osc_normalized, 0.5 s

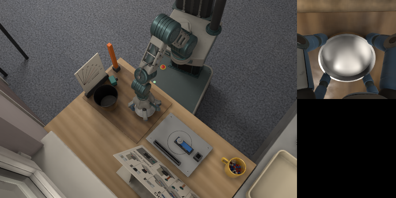R 506 12 37, -1 1 -100, 51 -86 -1, 107, tips 0 -62 157, 63 0 158, 0 64 158, -63 0 158. Base. Camera 967 345 1405, -34 -23 -91, -46 89 -5

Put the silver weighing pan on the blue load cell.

[0.001, 0.001, 0.117, 0.000, 0.000, 0.000, -0.14, 0.000, 0.000, 0.000, 0.000, 0.000, 0.000, 0.000, 0.000, 0.000, 0.000, 0.000, 0.000, 0.000, 0.000, 0.000]
